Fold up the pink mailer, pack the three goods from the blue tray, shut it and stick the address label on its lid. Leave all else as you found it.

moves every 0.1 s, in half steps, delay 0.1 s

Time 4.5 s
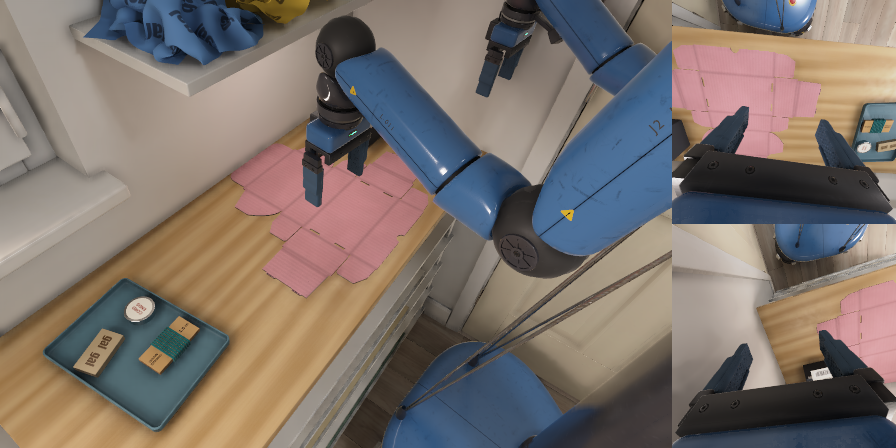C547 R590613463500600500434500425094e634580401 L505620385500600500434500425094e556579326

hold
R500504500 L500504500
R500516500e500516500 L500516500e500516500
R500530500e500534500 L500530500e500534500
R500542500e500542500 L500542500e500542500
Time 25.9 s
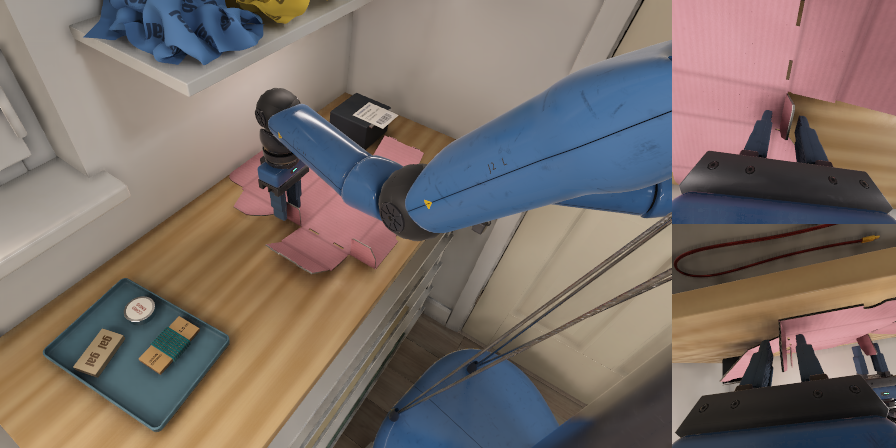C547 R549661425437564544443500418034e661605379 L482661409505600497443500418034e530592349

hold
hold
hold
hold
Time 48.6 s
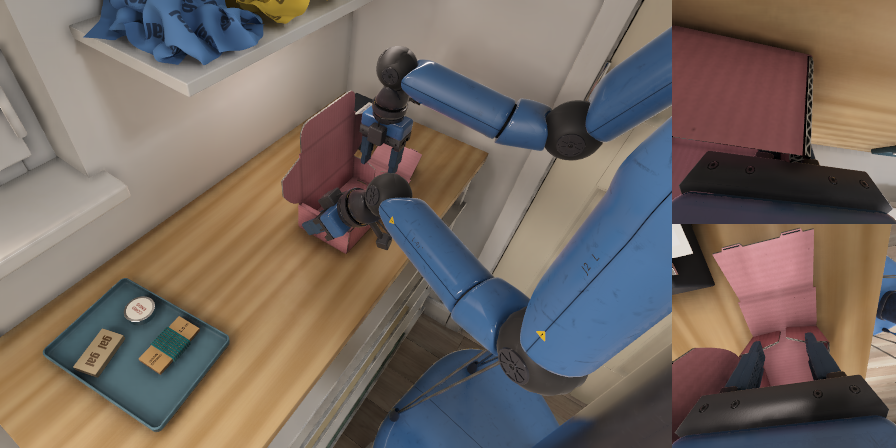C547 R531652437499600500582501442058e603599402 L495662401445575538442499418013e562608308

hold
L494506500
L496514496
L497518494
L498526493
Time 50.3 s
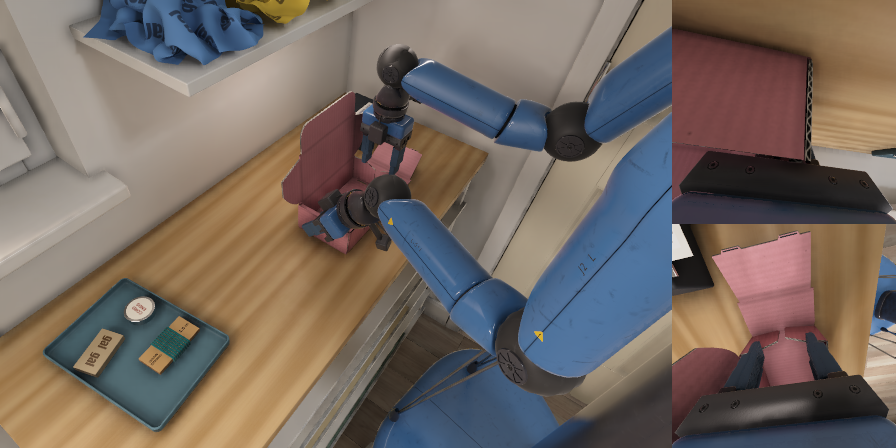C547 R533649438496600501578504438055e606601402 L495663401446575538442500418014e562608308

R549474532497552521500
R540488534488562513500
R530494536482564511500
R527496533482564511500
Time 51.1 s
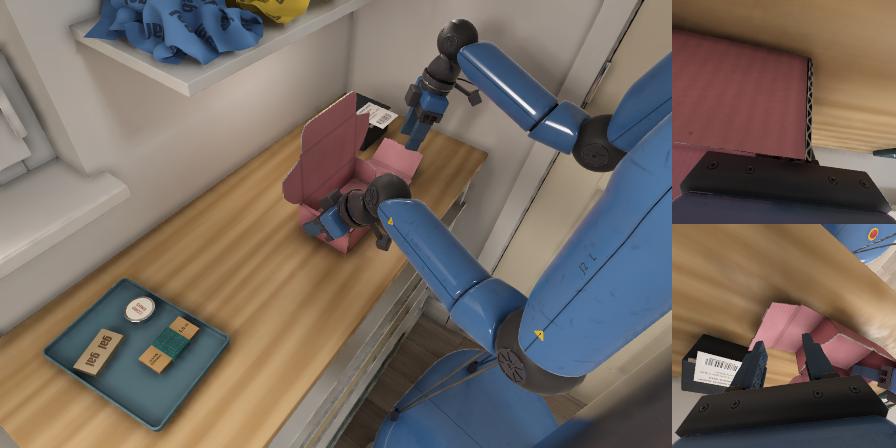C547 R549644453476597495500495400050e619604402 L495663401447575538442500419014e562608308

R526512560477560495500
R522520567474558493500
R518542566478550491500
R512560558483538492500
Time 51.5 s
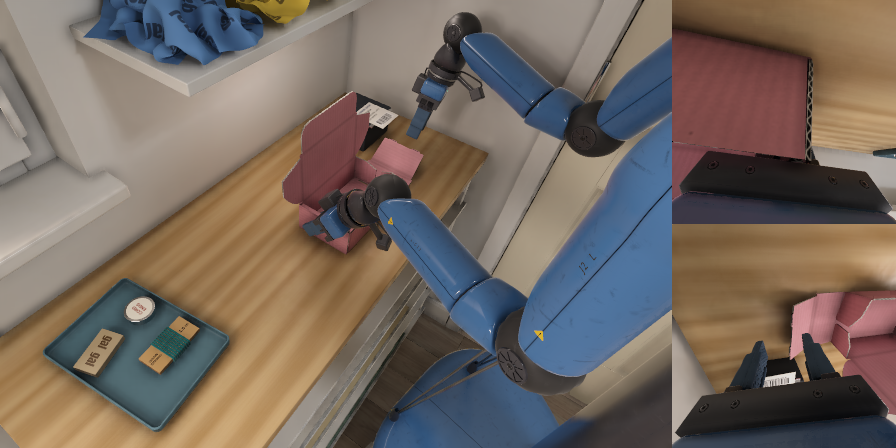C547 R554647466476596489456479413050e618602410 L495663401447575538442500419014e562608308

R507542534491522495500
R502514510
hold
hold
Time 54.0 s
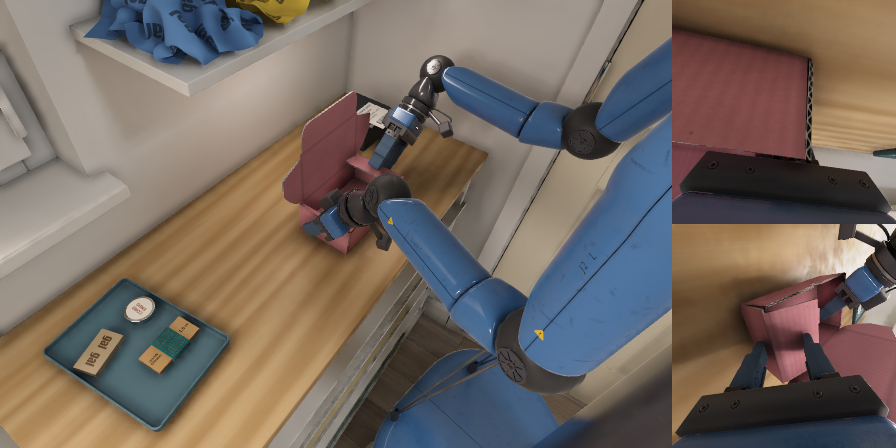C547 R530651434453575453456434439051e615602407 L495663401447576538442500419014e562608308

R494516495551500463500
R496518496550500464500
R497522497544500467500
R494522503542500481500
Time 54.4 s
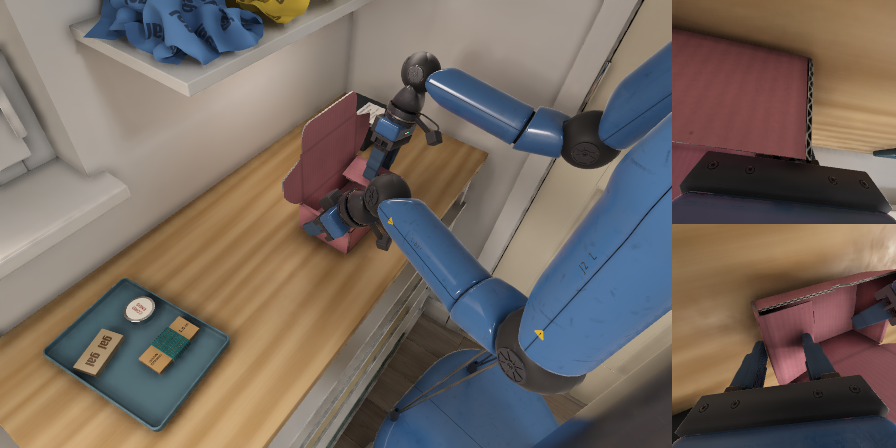C547 R529655432479597488443478421050e610602400 L495663401447576538442500419014e562608308

R490520510541502500500
R488520516536502517496
R487518518529500530500
R485514522527500536482
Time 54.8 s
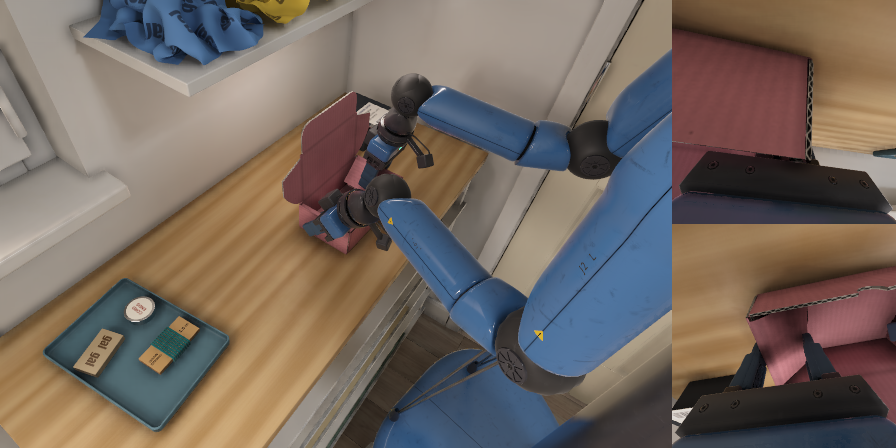C547 R527658434479597514442499419050e613604395 L495663401447576538442500419014e562608308

R488512525527502539500
R491510527526500537471
R491510524522500532500
R492512523517502523490
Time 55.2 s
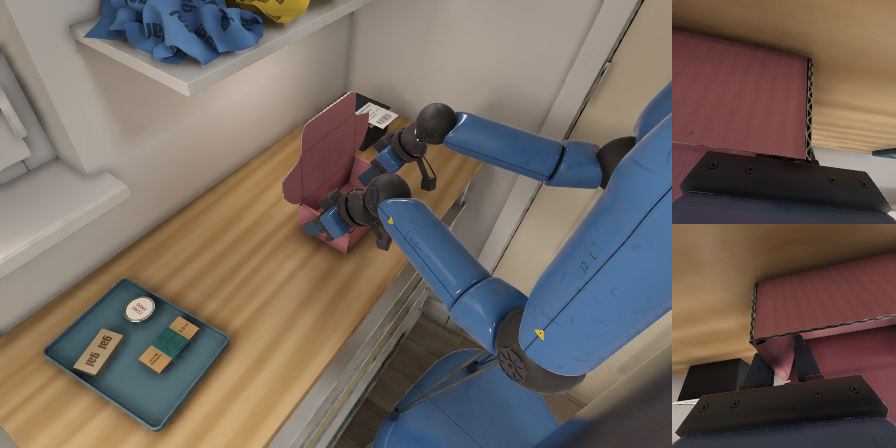C547 R525660439451580534442499418026e628607389 L495663401446576538442500418014e562608309

R497516521509502511490
R499518518504502501490
R498520517503502497490
R499520516503504497491
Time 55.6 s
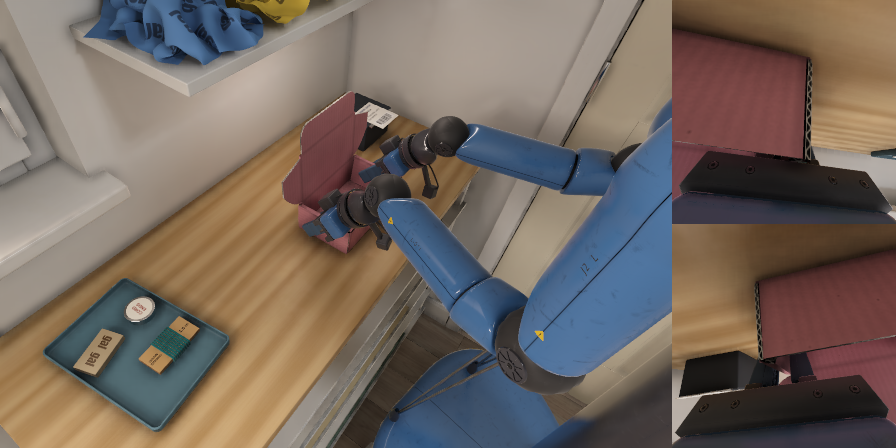C547 R525659440444574537443498418019e631607388 L495663401446576538443500418014e562608309

R499520513503504497491
R499520513504504496492
R498520511504504496492
R498520511503502497492
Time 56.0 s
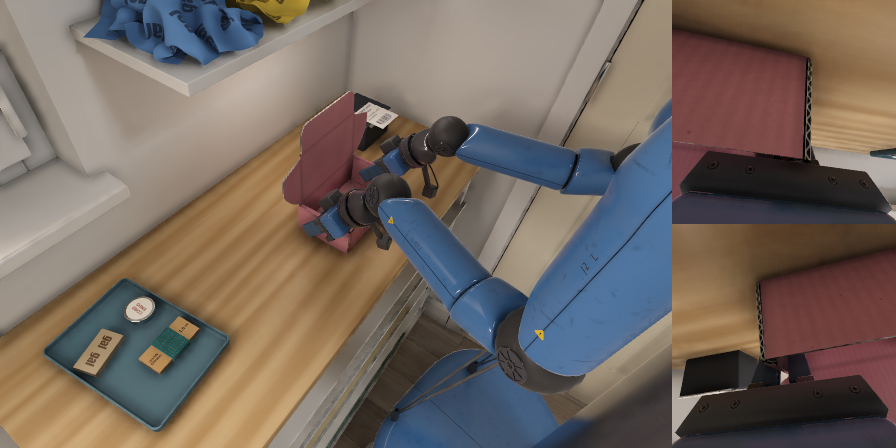C547 R525659440444574538443498418016e631607388 L495663401446576537443500418014e562608309

hold
hold
hold
R493518513501500496510
R488518513501496496503
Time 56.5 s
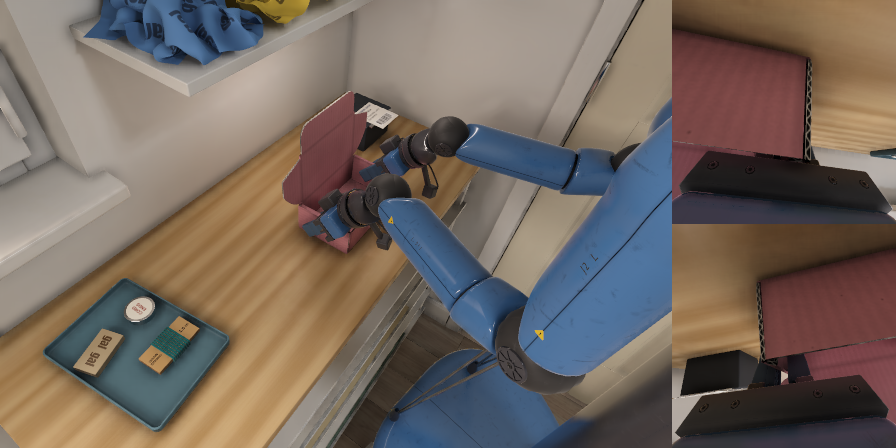C547 R525659440444574538443498418015e630607388 L495663401446576537443500418014e562608309

hold
R493512510
hold
R500504506503502500490
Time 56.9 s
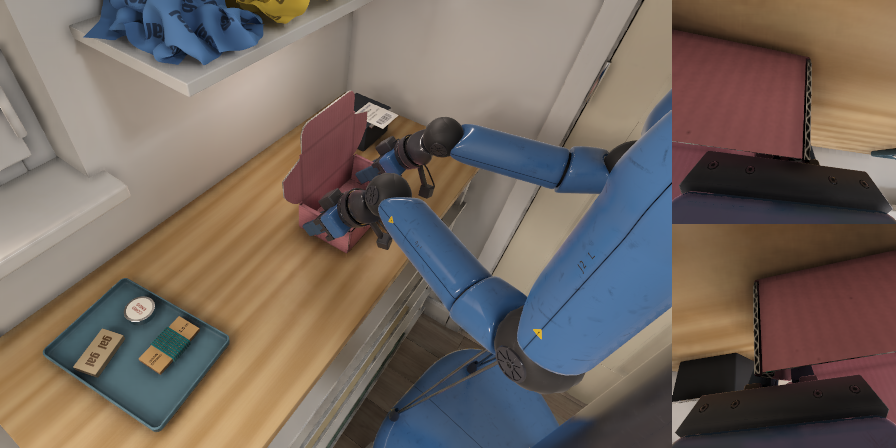C547 R523661441444575536444499417020e629607389 L495663401446576537443500418014e562608308

R500504506501502499490
R500504506501500499492
R500504506501500499492
R500504506501500499493
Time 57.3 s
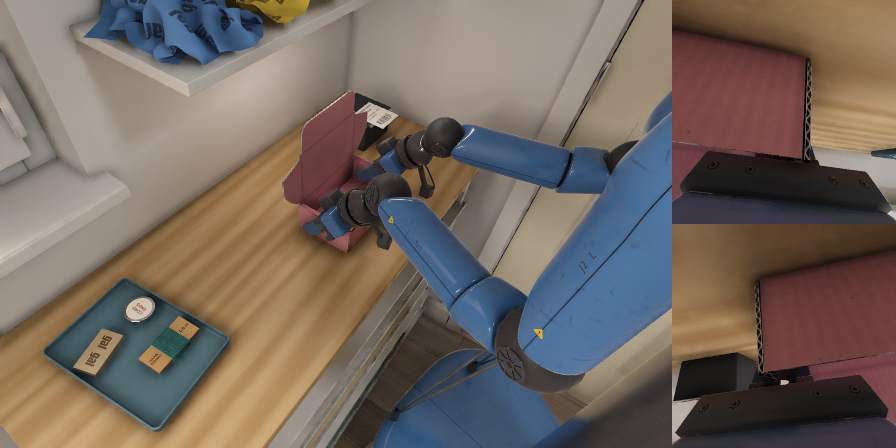C547 R524661442444574537444499417015e629607389 L495663401446576537443500418014e562608309

hold
hold
hold
hold
hold
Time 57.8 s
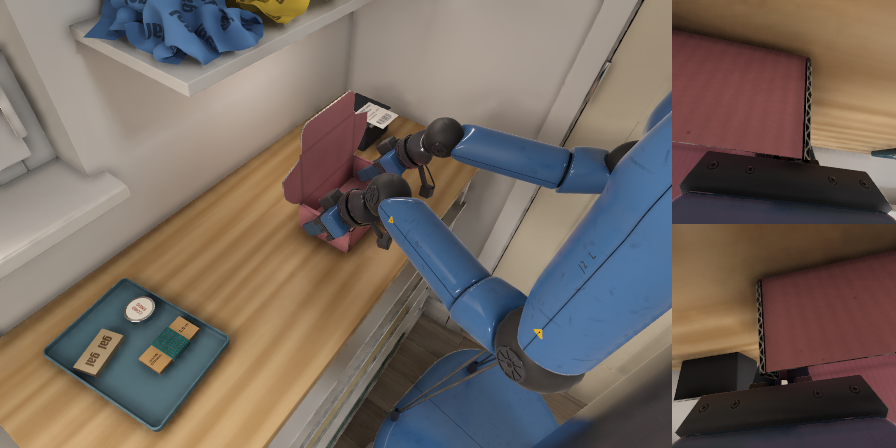C547 R524661442444574538444500417013e629607389 L495663401446576537443500418014e562608309

R500512503
R503518503
R506526503
R507532501
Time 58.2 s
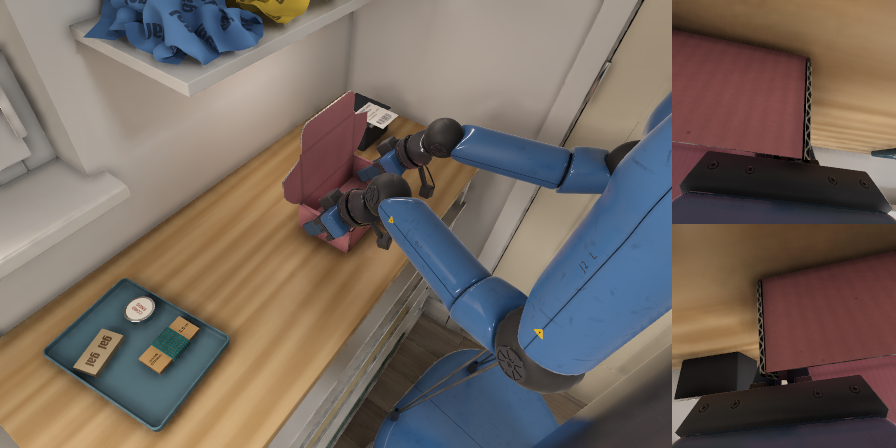C547 R524661442444574538444500417013e629607389 L495663401446576537443500418014e562608309

R510536501
R513540501
R513542501
R513544501
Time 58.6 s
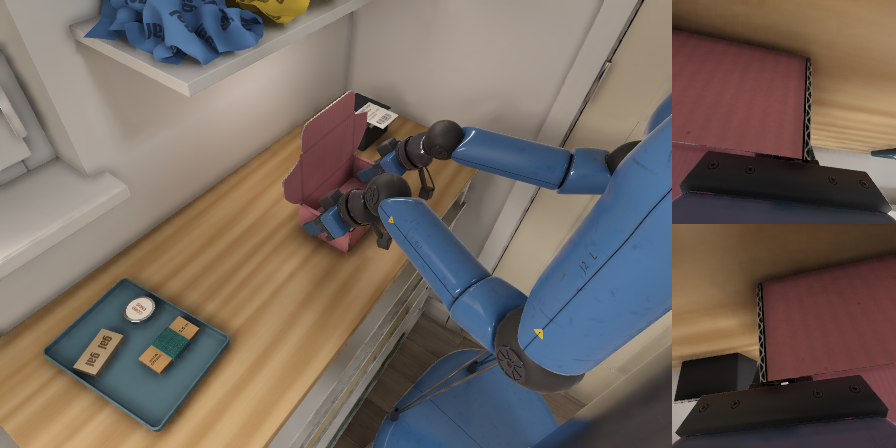C547 R524662442444574538444500417014e629607389 L495663401446576537443500418014e562608309

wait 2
R513540501
hold
R513536501 L497512497
R504520501 L497504500502500504500
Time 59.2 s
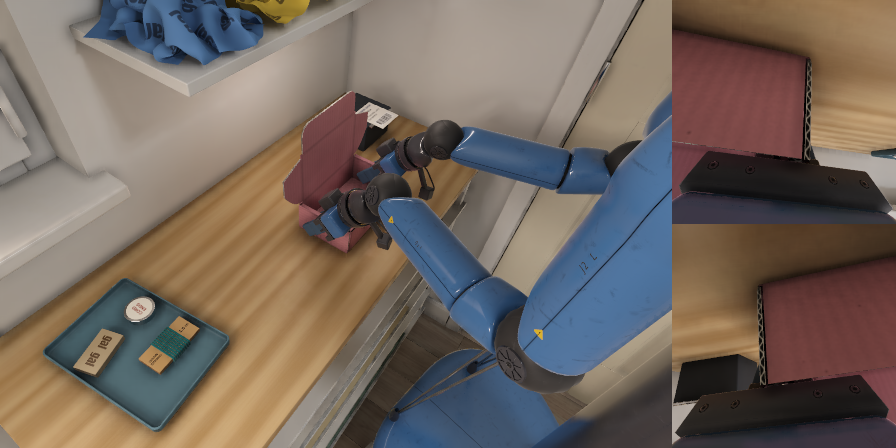C547 R524662442444574538444500417014e629607389 L495663401446576537443500418014e562608309

R497502500 L499494499502498504500
R491498492 L494494495
R487496485 L490494488
R486498479 L489496482
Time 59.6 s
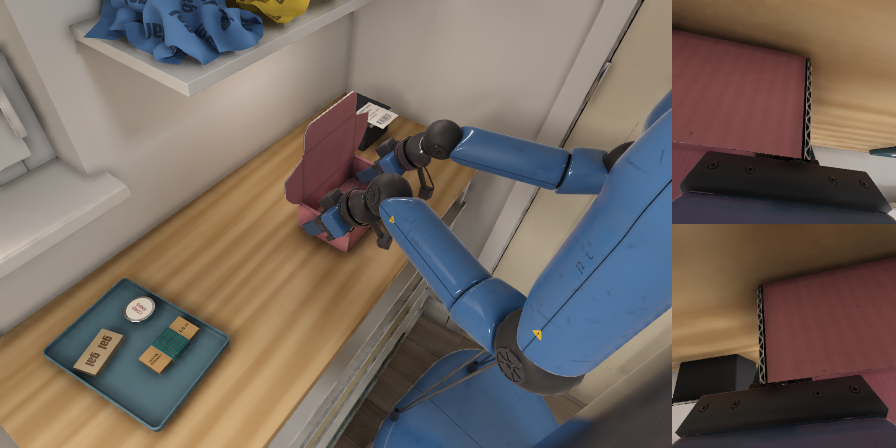C547 R523662441444574538444500417014e629607389 L494662400445575537444499417014e563608307

R488498481 L489498482
R492500488499500499504 L493498490
hold
hold
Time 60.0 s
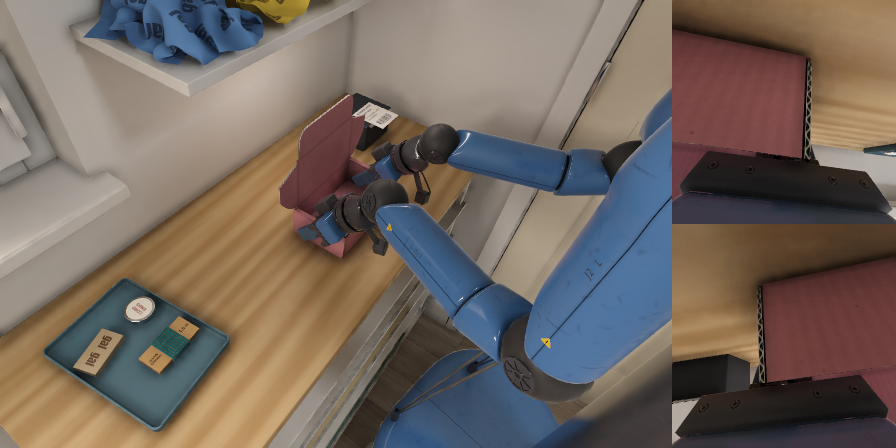C547 R521662438444574538444500417013e628607389 L492662397445575537444500417014e563608306

hold
hold
hold
R499498501 L500498503
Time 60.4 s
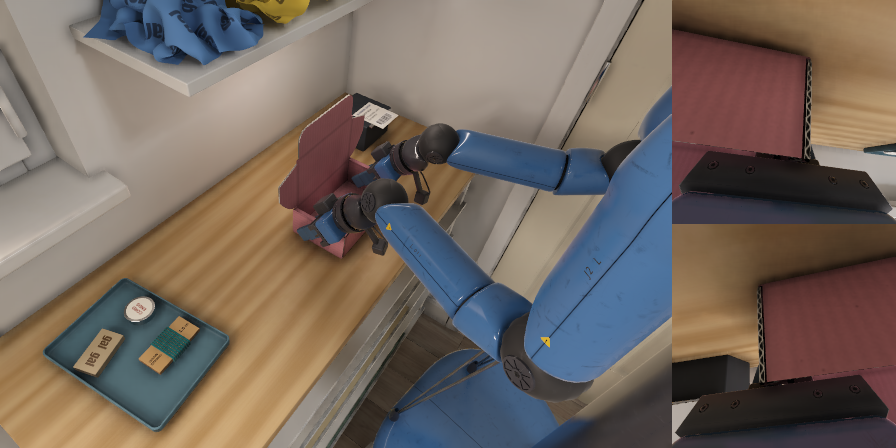C547 R521662438444574537444500417014e628607389 L492662397445575537444499417014e563608306

R497498506499500499513 L500496506501500501512
R499496504 L502494507
R504488501498500496500 L501486501500500497500
R513456495488500481500 L510456493488498481500
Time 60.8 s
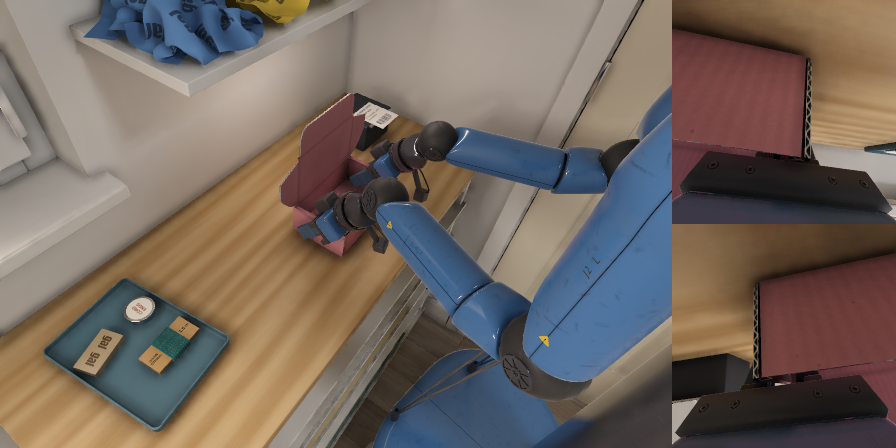C547 R521661439445575537445500417027e627607389 L492660398445575537444500417017e563608306

R522424488478498468500 L518426481477496466540
R529418492479482473500 L510424460480484463540
R537432504487464485497 L495440438485468467500
R539450514497450503500 L477464416493452475500
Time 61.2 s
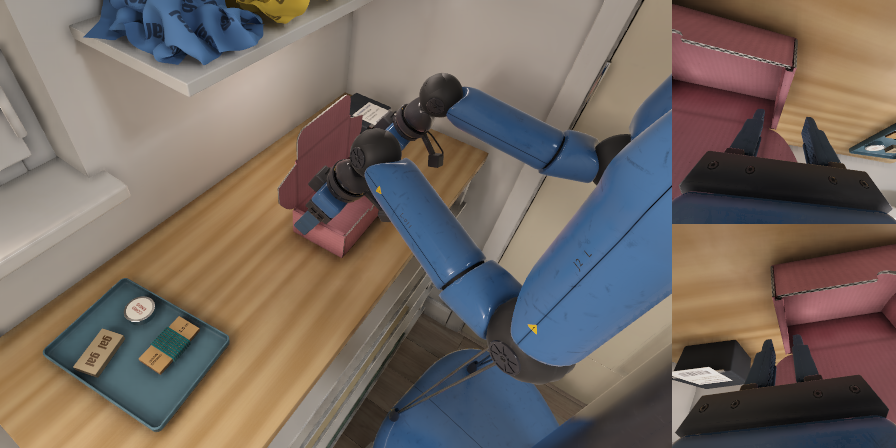C547 R527645438456588519456498410027e624606392 L494646389463591520455502411066e560608312

R538468521503442517500 L459484403498440485500
R532478524504438522500 L444496402500434489500
R524480527504438522500 L427498411501434490500
R513484531502438521500 L407502427500438492500
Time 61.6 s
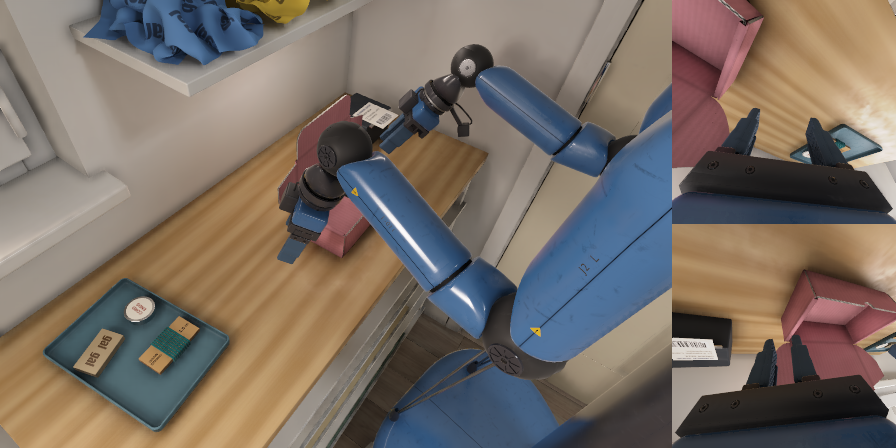C547 R534639442441581500496497400024e629607392 L484643371466594506495505400066e559608312

R503488535499436518500 L390506445500442492500
R494492538498436514500 L382508457500446492500
R490494540496436510500 L382508462500450494500
R487494540495436509500 L385506462500452494500
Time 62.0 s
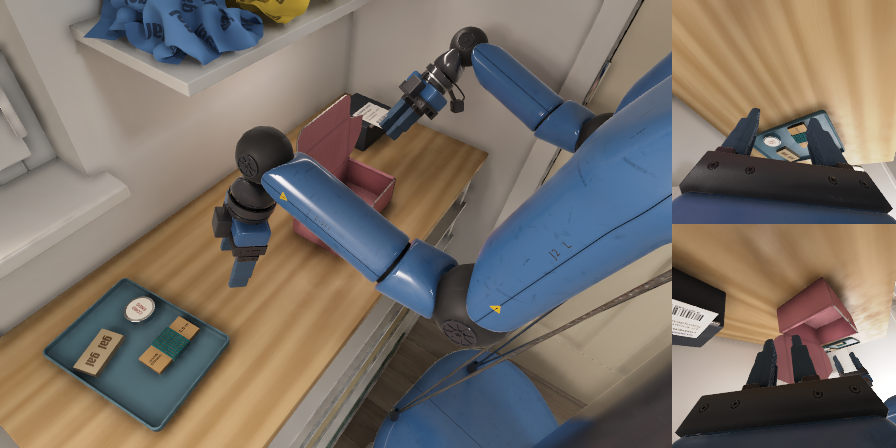C547 R534637450438572469543498410024e622604404 L460645359473596493537504407066e545606320

R483494539496438507500 L390504463500454494500
R473498529497448506500 L395504466501456496500
R461504516497458506500 L403504470501460496500
R463506504499470504500 L413514474501464496500
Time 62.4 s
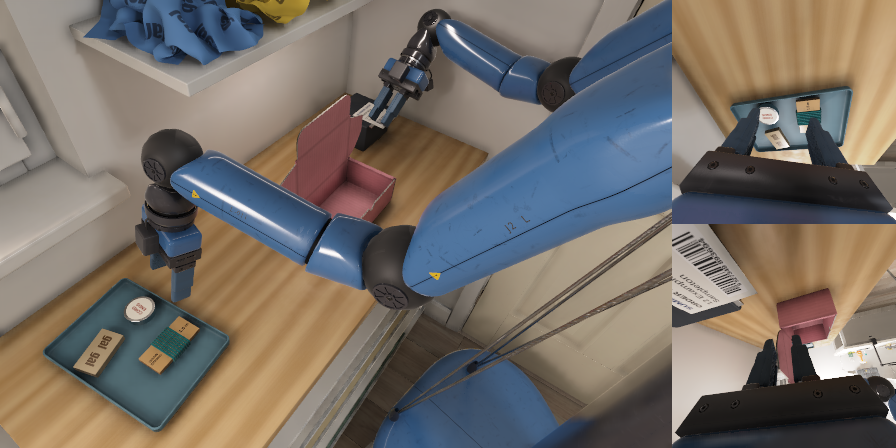C547 R527636458455567441580499439024e603587430 L434646351482597485569502427066e518595328

R483502501499486501500 L426536477501470496500
L444550481500476497500
L470532488500486500500
hold
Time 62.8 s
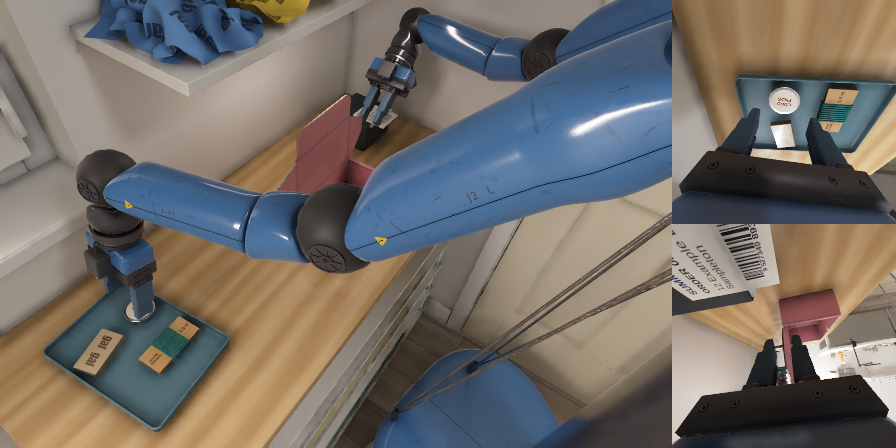C547 R525636458459566438583500445024e599583433 L422654347488598483581499441066e503584330

R501500499
hold
hold
hold
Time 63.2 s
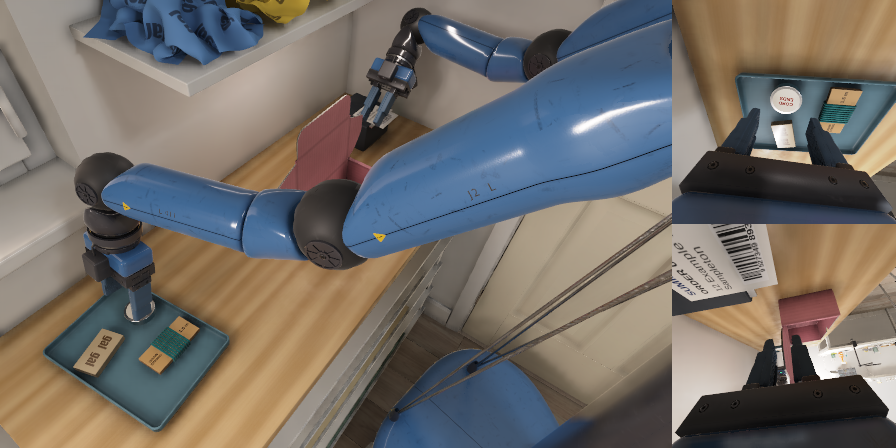C547 R525636458459566438583500444024e599583433 L422654347488598483581500441066e504584330

L500500497
R499500499 L501498496
hold
hold
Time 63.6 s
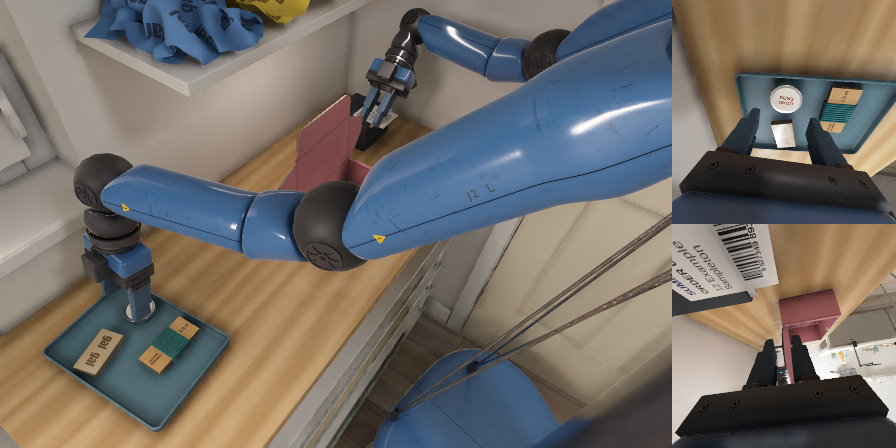C547 R525637458459566438583500444024e599583433 L422654347487598483581500441066e504584330

hold
L504524504
L510548507
L507550504
L501542501
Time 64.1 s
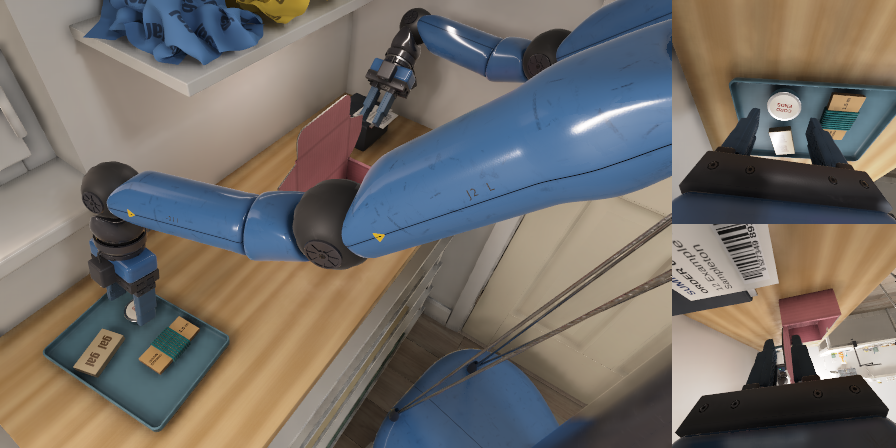C547 R525637458459566438583500444024e599583433 L423661348488598483581500441066e503583331

L500524500
hold
hold
L500500500500500500496
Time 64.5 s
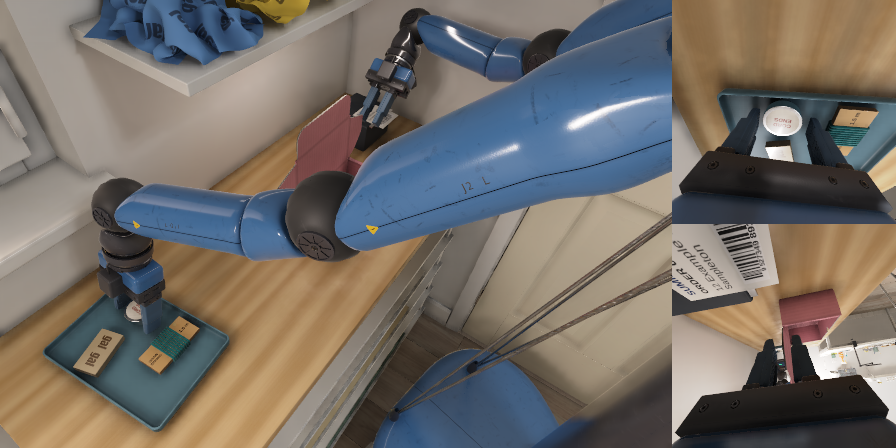C547 R525637458459566438583500444024e599583433 L423665348487598483581500441066e502582331

hold
L500500500500500500496
hold
hold
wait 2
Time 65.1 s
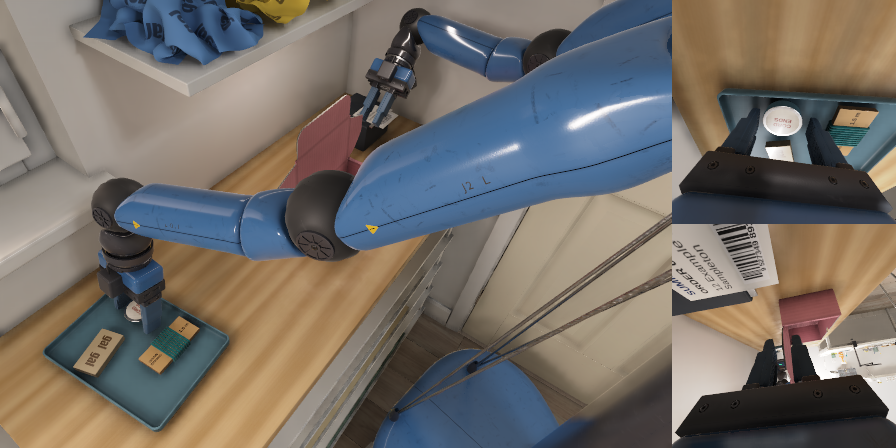C547 R525637458459566438583500444024e599583433 L423665348488598483581500441066e502582332

L501500499500500500496
hold
L500500500500500500496
hold
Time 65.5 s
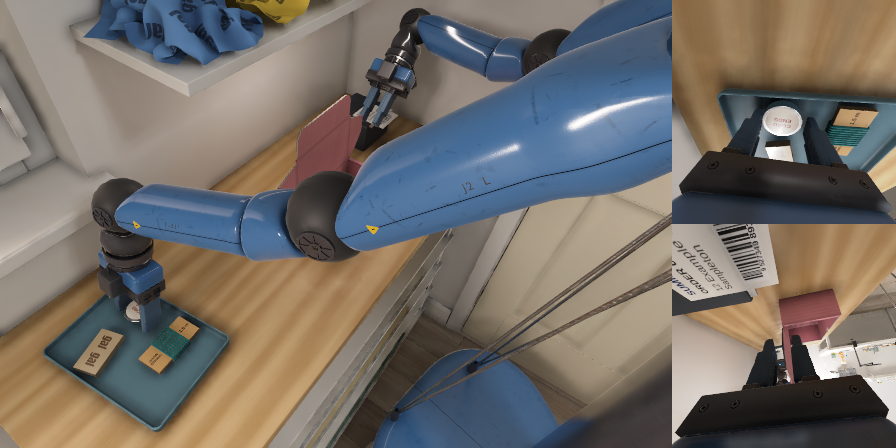C547 R525637458459566438583500444024e599583433 L423665348488598483581500441058e502582331

L500500500500500500496
hold
L500500500500500500496
hold
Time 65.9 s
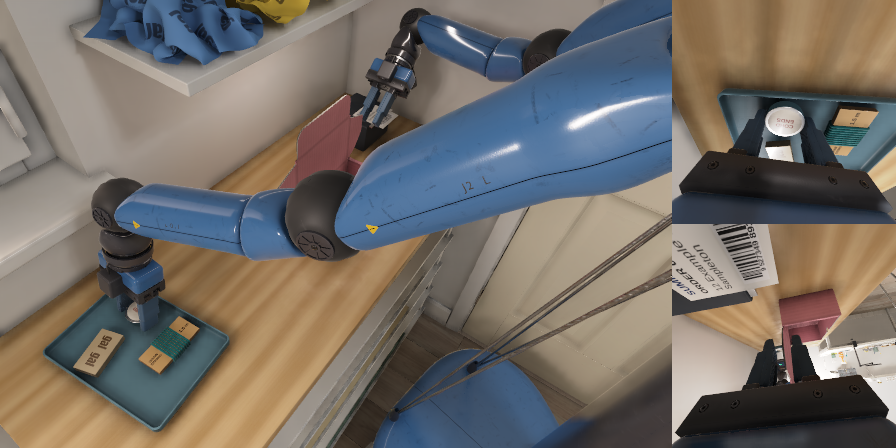C547 R525637458459566438583500444024e599583433 L423665348488598483581500441049e502582332

L500500500500500500496
hold
L501500499500500500505
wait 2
L501452501
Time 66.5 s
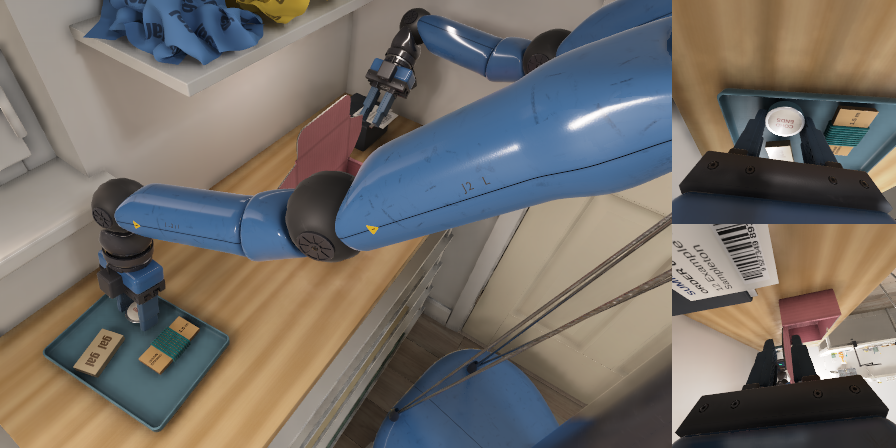C547 R525637458459566438583500444024e599583433 L423665348488598483581500441049e502582331

L509408502500504500500
L536412511500522500500
R503498500 L566438520500542500500
L586462528500554500500
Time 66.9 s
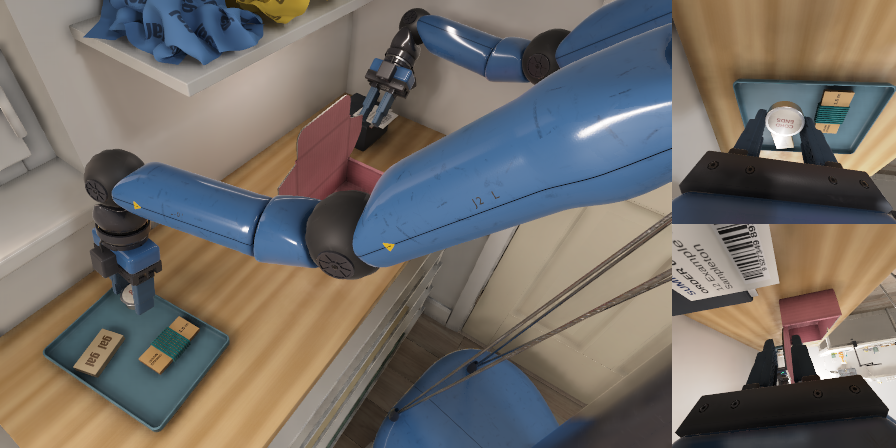C547 R525637458459566438583500444024e599583433 L428650350485598485573501432049e514592329

L595480530499558499500
L597488530499560499500
L599490531500562500500
L599492534500562500500
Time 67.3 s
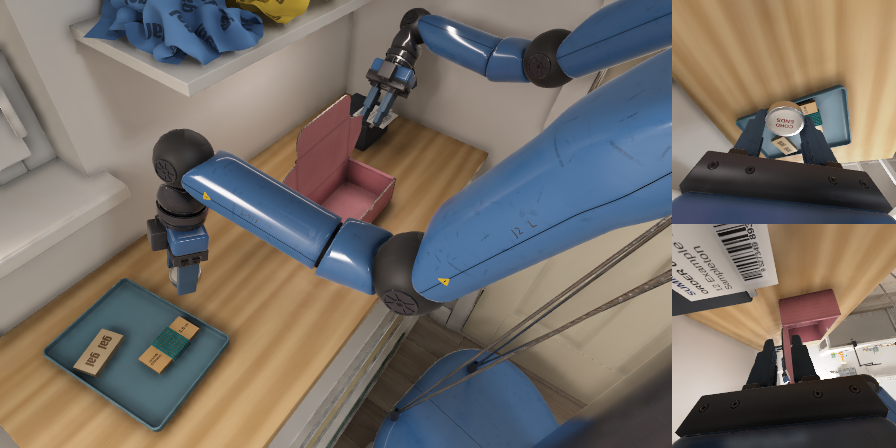C547 R525637458459566438583500444024e599583433 L447645355481598491542500409049e529600326

L600492533500562497500
L603490536500564497500
L604490541500562500500
L606494557500556500500
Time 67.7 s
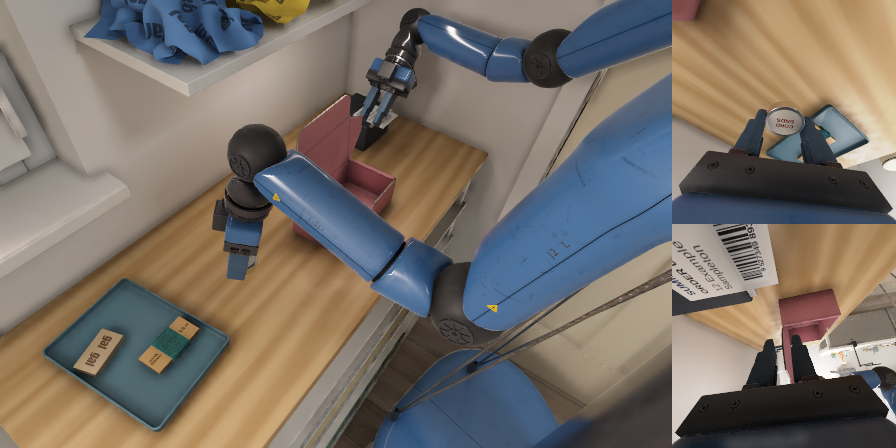C547 R525636458459566438583500444024e599583433 L471643364479598502490500400049e549607318

L605498575500550500500
L597500592501538499500
L586502604501524499500
L579506612501516499500
